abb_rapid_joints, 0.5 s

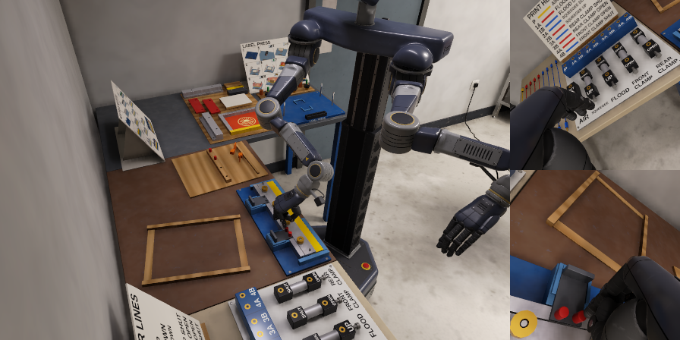R joints -15 62 -92 54 33 -88 118, 506 67 72, 1 1 -100, 78 -63 0, 0, tips 21 43 80, 17 47 124, 7 44 75, -10 40 67, -22 39 60. L joints 25 87 90 72 -54 -107 -115, 400 560 274, 0 0 -100, -92 38 0, 96, tips 15 12 123, 21 -106 124, 4 -106 125, -13 -107 122, -28 -104 102. Torso joints 734. Base. Camera 1257 632 1014, -58 -55 -60, -68 73 -1
T_ROB_R: MoveAbsJ [-15.4,61.6,-91.6,53.7,33.2,-87.8,118.4], vmax, fine, tool0;
T_ROB_R: g_MoveTo 0.0;
T_ROB_R: Set_thumb [20.9,43.5,80.5];
T_ROB_R: Set_index [17.2,47.5,124.4];
T_ROB_R: Set_middle [6.6,43.7,74.5];
T_ROB_R: Set_ring [-10.1,40.2,66.6];
T_ROB_R: Set_little [-22.1,38.5,60.1];
T_ROB_L: MoveAbsJ [25.4,86.7,90.1,71.9,-54.0,-106.6,-115.4], vmax, fine, tool0;
T_ROB_L: g_MoveTo 96.0;
T_ROB_L: Set_thumb [15.1,12.0,123.1];
T_ROB_L: Set_index [21.1,-105.7,124.2];
T_ROB_L: Set_middle [4.0,-106.2,125.3];
T_ROB_L: Set_ring [-12.5,-106.9,121.5];
T_ROB_L: Set_little [-28.1,-104.4,102.2];
Set_torso [734.2];
Set_base [0.0,0.0,0.0];

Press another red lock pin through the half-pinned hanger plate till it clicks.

T_ROB_R: MoveAbsJ [-15.9,60.8,-91.9,52.7,33.3,-87.4,118.4], vmax, fine, tool0;
T_ROB_R: Set_thumb [21.4,44.4,80.3];
T_ROB_R: Set_index [17.0,48.7,124.8];
T_ROB_R: Set_middle [6.6,43.7,74.4];
T_ROB_R: Set_ring [-10.1,40.2,66.5];
T_ROB_R: Set_little [-21.6,38.4,60.9];
T_ROB_L: MoveAbsJ [25.6,86.7,90.1,72.1,-54.1,-106.8,-115.6], vmax, fine, tool0;
